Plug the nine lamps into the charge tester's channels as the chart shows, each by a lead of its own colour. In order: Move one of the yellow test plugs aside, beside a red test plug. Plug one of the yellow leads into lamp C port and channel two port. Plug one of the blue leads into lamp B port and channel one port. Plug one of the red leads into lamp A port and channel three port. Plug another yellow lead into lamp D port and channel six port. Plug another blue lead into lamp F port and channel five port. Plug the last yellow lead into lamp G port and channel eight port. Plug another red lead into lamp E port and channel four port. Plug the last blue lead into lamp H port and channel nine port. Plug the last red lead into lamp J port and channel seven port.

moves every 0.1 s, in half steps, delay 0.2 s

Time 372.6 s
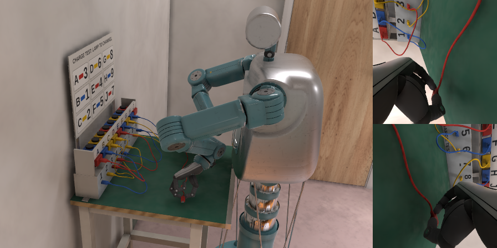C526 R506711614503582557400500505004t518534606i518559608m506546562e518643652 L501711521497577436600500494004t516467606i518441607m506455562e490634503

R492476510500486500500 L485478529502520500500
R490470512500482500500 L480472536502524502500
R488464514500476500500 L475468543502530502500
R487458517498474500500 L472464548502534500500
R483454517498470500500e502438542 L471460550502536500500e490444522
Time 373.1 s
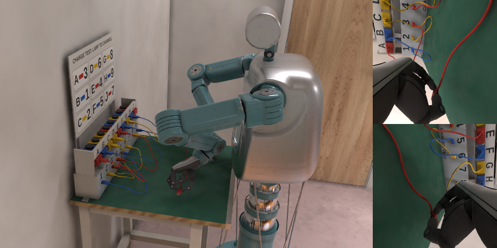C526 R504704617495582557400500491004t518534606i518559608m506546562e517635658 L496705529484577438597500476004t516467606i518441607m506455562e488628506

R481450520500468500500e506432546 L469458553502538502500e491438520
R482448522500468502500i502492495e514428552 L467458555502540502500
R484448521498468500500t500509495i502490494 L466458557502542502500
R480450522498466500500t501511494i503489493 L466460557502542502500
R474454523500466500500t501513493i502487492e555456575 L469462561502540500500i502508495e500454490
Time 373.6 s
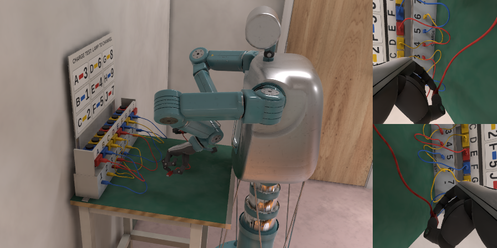C526 R499691622478582552407499463004t517534606i518559608m506546562e520618670 L487694544464578449583501444004t516467606i518441607m506455562e486613511

R468458526500466500500t501514492i502486491e568474579 L467466565502540500500t499493496i502510493e503476475
R466462527500466500500t502516492i502484491e573478576 L466470571502540500500t499495497i501508495e502496467
R468466526498466500500 L467476573502540500500t500493496i502510494e502508467
R470470526498466500500t502516491i501484490e571478554 L470482577502540500500t501491496i503512493e501500484
R468476526500466500500e568488546 L468484579502540500500t501490495i503513492e501486504
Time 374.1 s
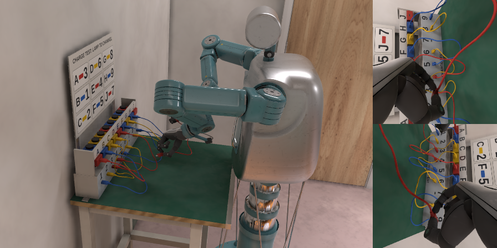C526 R490681628463583543423499436003t517534606i519559608m506546562e536609689 L478686562448578466557502418004t515466606i518441607m506455562e487607505

R462480527500466500500 L469486583502540500500t501488494i501514491e501478516
R458484528498466500500e549488523 L469488583502540500500t501486492e499478518
R458484528498466500500e541488521 L469486583502542500500t502486492i496511493e502482522
R459484530500464500500e527486513 L471488583502542500500t503483491i497514492e502484524
R456484528500464500500e513470504 L469488583502540500500i499515491
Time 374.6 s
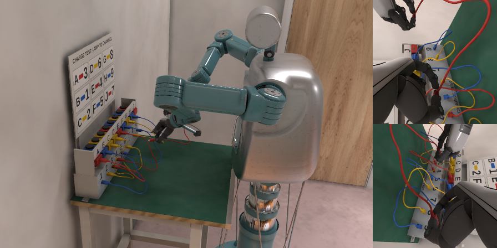C526 R480675634452583529446498416004t517534606i518559608m506546562e551605697 L469682584439578487524502403003t514466607i523442607m506455562e487602509

R456488525500464498500e492454489 L464502582500540500500t504484491i502517488e500508531
R457492520498466498500e472430471 L462516578500538500500e497536525
R462496513498476500500e462432462 L470526556502528500500e495552517
R465502507501486504500t502513493i503487492e471478477 L480532532502516498500e497552505
R472506501503490504500t501509496i502491495e498554513 L485536519502510498500e498548502
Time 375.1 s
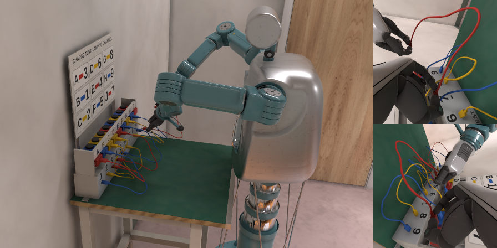C526 R469673640446583514472498404004t517534606i518559608m506546562e548592693 L461683605438578507492502400003t513466607i520442608m506455562e487606516

R481508506500490500500t501507496i501492495e513588528 L487536517502508500500t506486492i501513492e499544508
R483510509500488498500t501510495i500490494e510572519 L487538517500508500500t505488494i500512494e501538508
R473518499500488500500t502512494i502488493e490556502 L481548516500508500500t505492496i500508496e503542518
R464530490500488502500e473552489 L477562517502508500500t504491495e506550523
R462532493500490500500e470544483 L474562515500506500500i502509495e507550529
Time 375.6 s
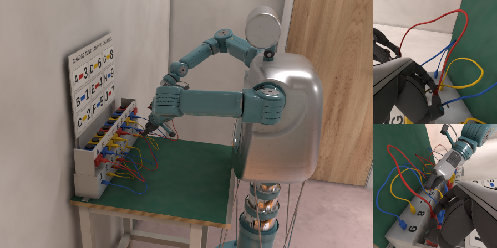C526 R463675640444583509482498402004t517533606i519559608m506546562e547607695 L457693610439579512484502401004t516467607i518441609m506455562e487617519

R463522497498492500500t502513493i500487491e472532483 L472548513500506500500e509538525
R471512499e481524487 L474528511
R478504502500498502500t502512494i500488493e486512490 L477512506
R486500503t501508496i502492495e493504495 L484502503
Re495500497
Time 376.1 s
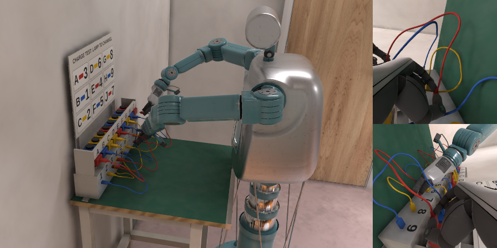C526 R454681639444583505487498401004t518533607i519559608m506546562e541615692 L450704613440579515479503402004t517467607i518441609m506455562e489625526

L498500500
hold
hold
hold
hold
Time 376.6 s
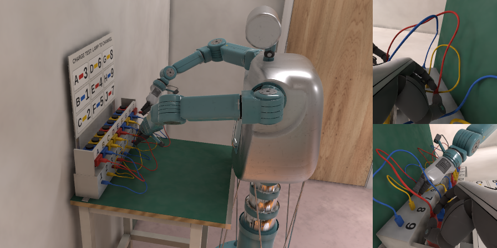C526 R453680639444582505487498401004t518533607i519559608m506546562e540615692 L449704613440579515479503402004t517467607i518441609m506455562e489625526

hold
hold
L502500500
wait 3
R496498503504502499500 L500500500502510502500
R494498503 L500500500505518503500
R492498501504500499500
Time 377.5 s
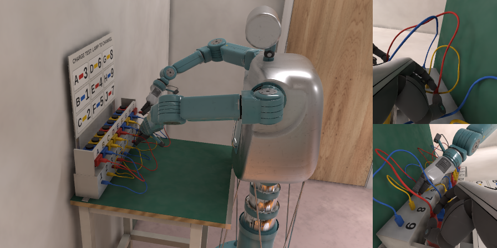C526 R453680640444582506487498401004t518533607i519559608m506546562e540614691 L449704613440578515479503402004t517467607i518441609m506455562e489625525

R492500501502500500500 L500500502500504502500
R492500501
R494502501 L498500502
R496500501
R494500501
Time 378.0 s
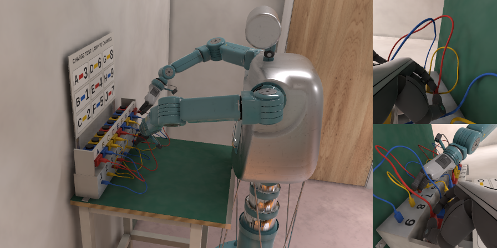C526 R452680640444582508487500401004t518533607i519559608m506546562e539614690 L449704614440577521471504404004t517467607i518441609m506455562e489626525

Rt501510496i502491495
R494500501t501512495i502489494 L498500500
Rt501513494i502488493
Rt500515493i501486492
Rt501516492i502485491
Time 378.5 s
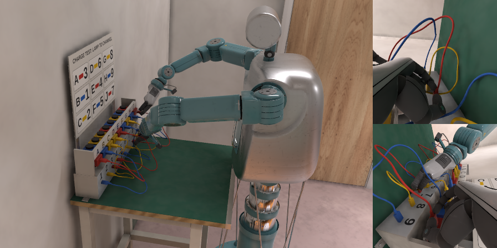C526 R451680640444582508487500401004t519533606i520559607m506546562e539614690 L449704614440577521472504404004t517467607i518441609m506455562e489626525

Rt501517491i500484490
hold
hold
hold
hold
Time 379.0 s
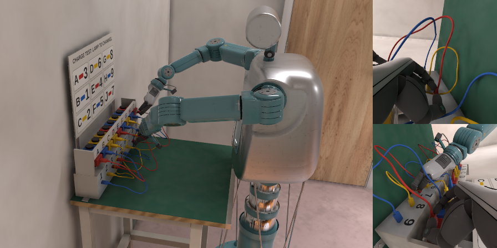C526 R451680640444582508487500401004t518533607i520558608m506546562e538614690 L449704613440577521472504404004t517467607i518441609m506455562e489626525

hold
hold
hold
R494502501494506501500 L496500501
R494502503490510502500 L494500501
R493502503490508502500 L492500501
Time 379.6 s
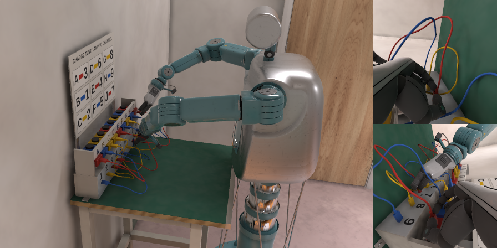C526 R451680640444582508486500401004t518533607i520558608m506546562e539615690 L449704614440577521472504404004t517467607i518441609m506455562e489626525

R491502504494504501500 L492502501
R489502504 L492502501
L494502501
R489500504 L494502501
R487500505 L492502501
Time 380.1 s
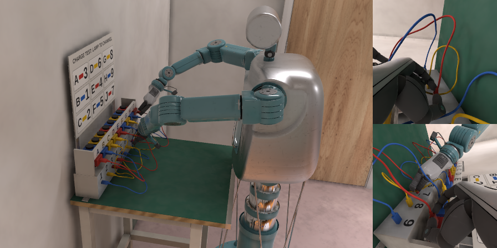C526 R450680640444582506482494402004t518533607i520558608m506546562e539616691 L448704614440577521472504404004t517467607i518441609m506455562e489626526

Lt502489495i502511494
R486502503 L492502499t502487494i502512493
R484502503 Lt502485493i503514492
R484500503 Lt502484492i503515491
R485500505 L492500501t502482490i504517489
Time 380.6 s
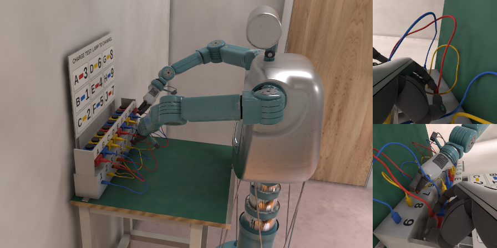C526 R450680640444582506482495402004t519533607i520558608m506546562e539617690 L447704614440577521471504404004t517467607i518441609m506455562e489626526

R483500507
hold
R482500503
R485500505
R487500506
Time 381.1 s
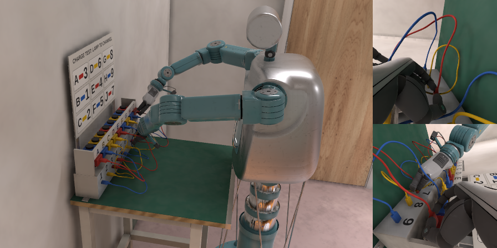C526 R449680640444582506482494402004t520533606i520558608m506546562e538617690 L447703614440577521471504404004t518467607i518441609m506455562e489625527

hold
R485500505
hold
hold
hold
R489500504t500509496i500492495 L491504498
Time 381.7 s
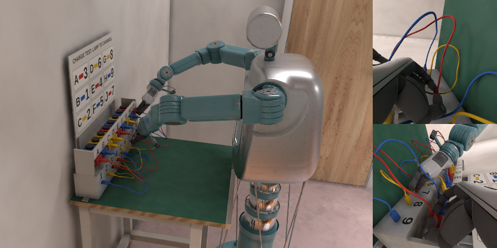C526 R449680640444583505482494402004t520533606i520558608m506546562e538617690 L447703614440577521471504404004t518467607i518441609m506455562e489625527

R493500503t499500500i500499500 L489504496
R494502503t500499500i500501500 L487504496
R498502502t500498500i501502500
Rt500497501i500502500 L486502499
Rt500496502i500503500
Rt500497500i500503500 L486502499
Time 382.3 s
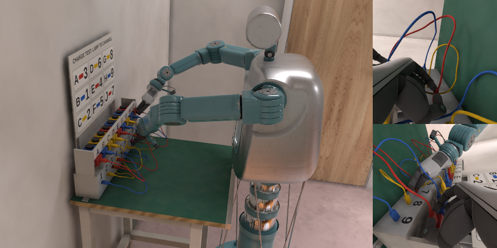C526 R449680641443582506482494402006t520532606i520560608m506546562e539617690 L447704614440577521471504404004t518467607i518441608m506455562e489626526

Rt500499499 L486502499
Rt499500499i499502500m500499505 L484500499
Rt498501499i498501500m500499506 L484500501
Ri498501500m500498508 L484500499
Rm500499507 L481500495
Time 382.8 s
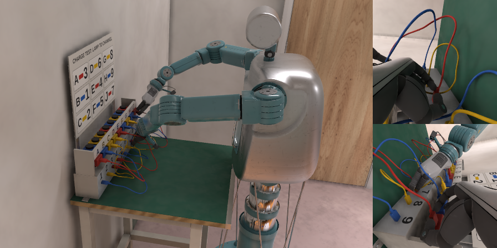C526 R449680641443582506482494402011t519529607i520564608m506545565e539617690 L446704614440577521471504404004t519467606i518441608m506455562e489626527

Rt499500500 L481500497
Ri499500500m500500504 L480500500
L480502500
L479500496
hold
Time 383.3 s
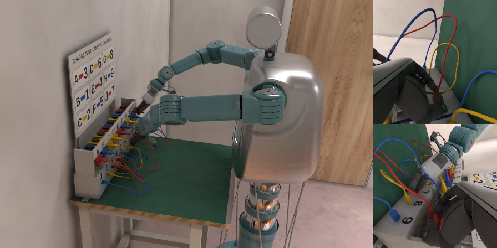C526 R449680641443582506482494402010t518529606i518564608m506543573e539617690 L446704614440577522471504404004t520467606i518441608m506455562e489626528

L477500498
hold
L477500498
hold
hold
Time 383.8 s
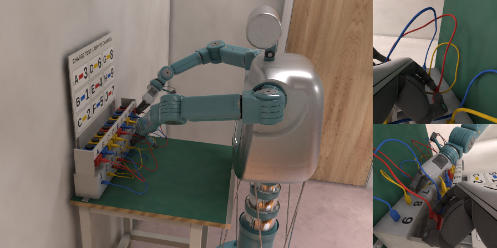C526 R449680641443582506482494402010t517529606i518564608m506543574e539617690 L445704614440577521471504404004t520467606i518441608m506455562e489625528

L486500499
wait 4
R498502500
hold
hold
hold
L489500498t499483491i503515491m500501501
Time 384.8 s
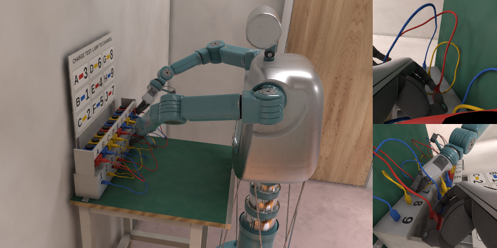C526 R449680641443582506482494402010t517529606i518564608m506543574e539617690 L444704614440577521471504404004t520467606i518441608m506455562e489625528

L494500499t499491496i502507496m500501505
L496500499t498501501i500498499m500500508
L498500500t498504500i499494500m500501510
L504500499t497505500i498493500m500501508
L510500500i498494500m500500502
L514502497i499498500m500500502
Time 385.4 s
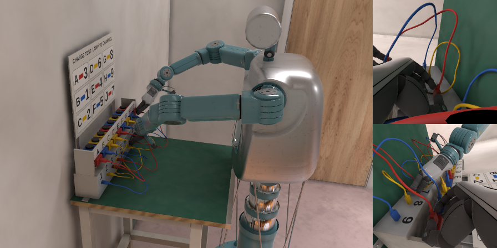C526 R448681641443582506482494402010t517529606i518564608m506543574e539617690 L444704614440577521472504404008t518470607i518437608m506456573e489625528

L511500496i500501500m500500501
L508500499t500499500
hold
hold
hold
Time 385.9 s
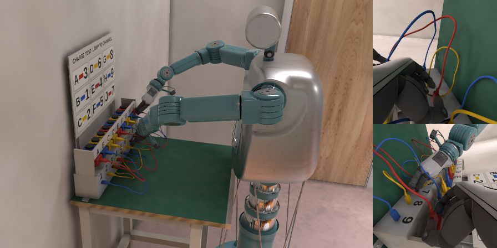C526 R448681641443582506482494402010t517529606i518564608m506543574e539617690 L447704613440577521472504404010t517471606i518435608m506457574e489626526

hold
L502502500498496500500
L504504497496492503500
L504506499494492503500
L504506497496494501500
L502502500498496500500
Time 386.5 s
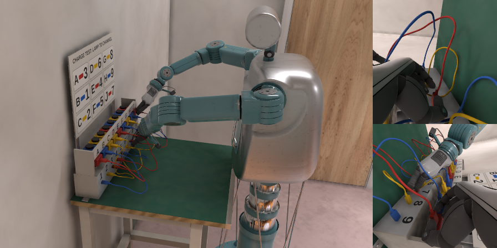C526 R448680641443582506482494402010t517529606i518564608m506543574e539617690 L447705613438577517476501403009t517470606i518435608m506457574e489626526

hold
L500500500
Lt500498500i500503500
Lt501496500i501505500
hold
Lt500497500
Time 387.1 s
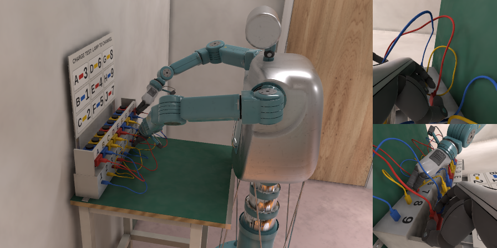C526 R448681641443582506482494402010t517529606i518564608m506543574e539617690 L448705613438577515477501403008t517470606i518436608m506457574e489626527

Lt500501499
Lt500497498i500505498m500500498
Lt500499500i500501500m500499500
Lt500497499i500504498m500500499
Lt500500501i500498501m500500501
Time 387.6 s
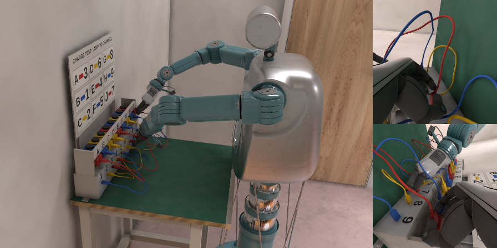C526 R448681641443582506482494402010t517529606i518564608m506543574e539617690 L448705613438577515477501403001t518465605i519442607m506457573e489626527

hold
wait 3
L498500500
L496500501
L494500501
L492498501500498500500
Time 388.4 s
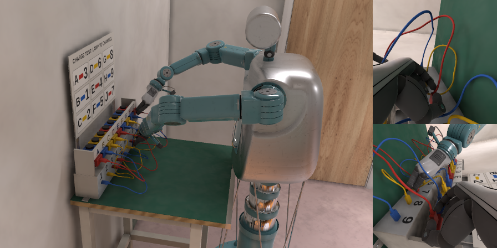C526 R448680641443582506482494402010t517529606i518564608m506543574e539617690 L447705613438577515477501403002t518465606i519441608m506457574e489626527

L490498502500496500500
L488496502
L488498500500496500500t498501501
L486498501t497501501i499500501
L484498501
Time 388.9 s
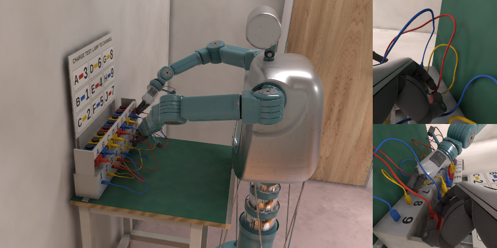C526 R449680641443582506482494402010t517529606i518564608m506543574e539617690 L447705613438577514479501402001t520465606i519441607m506457574e489625528

R498502500 L482498499t496501501
L479498498
L477498498t495501502
hold
L480498500t495501502i499499501
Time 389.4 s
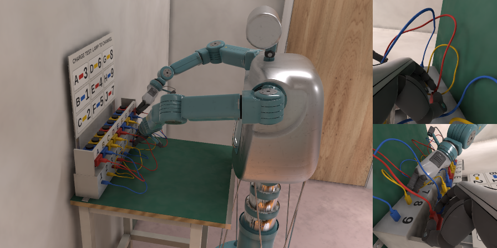C526 R449680641443582506482494402010t517529606i518564608m506543574e539617690 L447705614438577514479501402001t519465606i518441607m506457574e489625529

Lt494501501
hold
R496502501 Lt494501502
Lt493501502i499498502
hold
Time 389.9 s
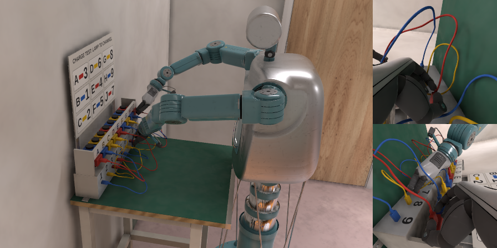C526 R449680641443582506482494402010t517529606i518564608m506543574e539617690 L447705614438577514479501402001t519465606i518442607m506457574e489625529

L482498499
L488498500t492501502
L494500499i499497502
L498500500
L498500500t493507502i499495499
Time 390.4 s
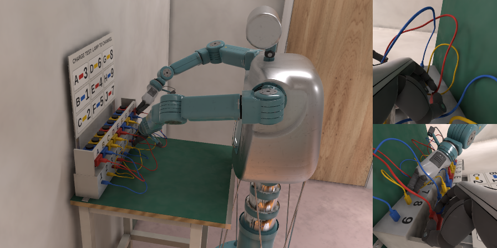C526 R448680641443582506482494402010t517529606i518564608m506543574e538617690 L447705614438577514480501402002t517465607i518440609m506457574e489626528

Lt495509502i500496498
Lt496509502
Lt497507501
Lt498506500
Lt501502499
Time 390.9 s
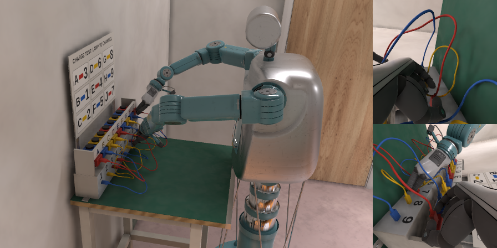C526 R448681641443582506482494402010t517529606i518564608m506543574e538617690 L447705614437577513480501402011t514472608i518435608m506457574e489626528

Lt504499499
Lt504498499
Lt504498499
hold
Lt501499500
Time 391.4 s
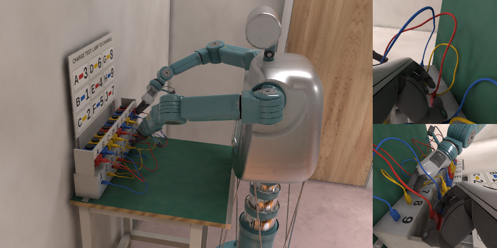C526 R448681641443582506482494402010t517529606i518564608m506543574e538617690 L447705614438577513480501402011t517472606i518435608m506457574e489626528

hold
L502498500
R506494499 L509488496
R512488500 L519474494
R517482505 L529458491
R522480508 L536446485
R527482515 L541432480
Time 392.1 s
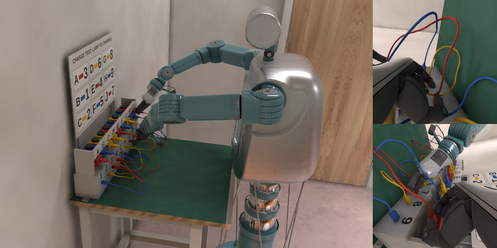C526 R450679641443582506482494402010t517529606i518564608m506543574e540616691 L449701613437577513480501402010t518471606i518435608m506457574e488622525

R532486520500502500500 L549422477
R539494521500508500500e537472522 L553418466498498500500
R545502514502516500500e530460517 L551422456498496500500e500444443
R544506506502518500500 L538444442500490498500e502462435
R538508499502518498500e518470507 L526468430500486498500
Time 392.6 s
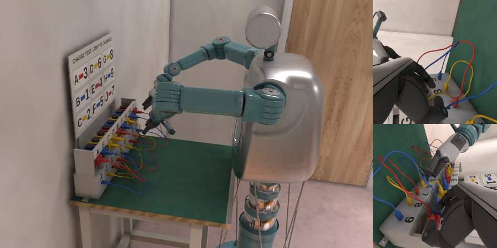C526 R458676645443582508478495403010t517529606i518564608m506543574e548609696 L461682606437577513481500402010t518471606i518435608m506457574e486607512

R538510495500518498500e522494510 L518484421500484498500
R541514492500520498500e529530515 L512500410499480496500
R541514492502522500500e534548516 L506510399499476496500
R539514493502524500500e531546515 L503516394499476496500
R539512493502526500500 L503516394500476498500
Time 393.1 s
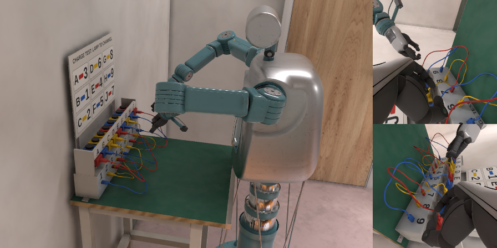C526 R469679645447583518462496408010t517529606i518564608m506543574e555611700 L467676585437578504495501400010t518471606i518435608m506457574e489605493

R541514492502526500500 L505516393500474498500
R539514493502524500500 L505514393499474496500e540512419
R539514493502522500500 L503516394499474496500e546508418
R537514493502522500500 L503516394500476498500e554512419
R535512493502520500500 L503516394500476498500e566528417
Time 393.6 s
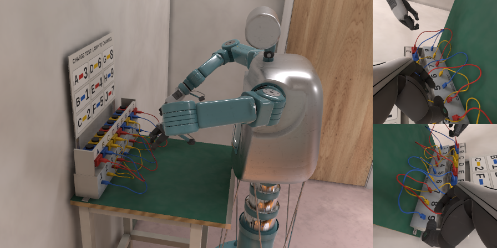C526 R480682643453582531442498418010t517529606i518564608m506543574e560619701 L468680557440580490517501401010t518471606i518435608m506457574e498609470

R531512494502518500500 L503514396499476496500
R528510495502516500500 L502514402499476496500
R524510496502514500500 L504514410500478498500e571518442
R520508496500512500500 L502512422500482498500e565516453
R516506497500510500500 L500508437500486498500
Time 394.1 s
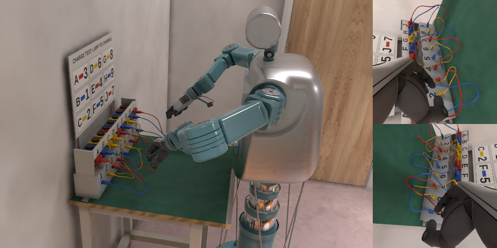C526 R489685642459582540429499429010t517529606i518564608m506543574e560623701 L469684530446581478538501407010t518471606i518435608m506457574e517615451

R513504495500508500500 L500506455500490498500
R510504498 L500506469500492500500
R504502499502502498500 L501502484
L501500496
R500500500500500500500
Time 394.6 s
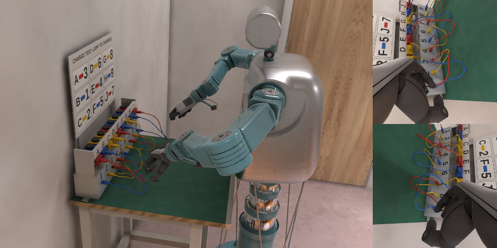C526 R492686642462582543425499434010t517529606i518564608m506543574e559625700 L470686516449582473547500412010t518471606i518435608m506457574e526616445

hold
hold
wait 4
R502500500
hold
hold
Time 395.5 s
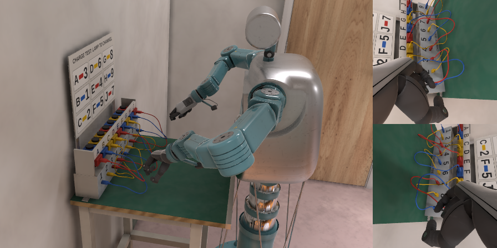C526 R492686642462582543425499434010t517529606i518564608m506543574e559625700 L470686516449582473547500412010t518471606i518435608m506457574e526616445

hold
L504500487
L507500474
L513500463
L514500457
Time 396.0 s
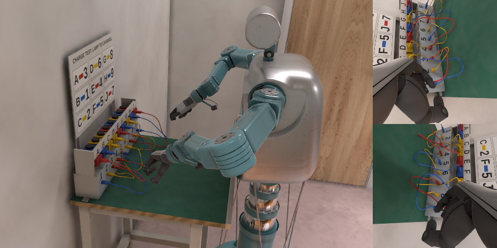C526 R493686642462582543425499434010t517529606i518564608m506543574e559625700 L470686514449582473547500412010t518471606i518435608m506457574e529616443

L514500455
L513500459
L512500465
L509500474
hold
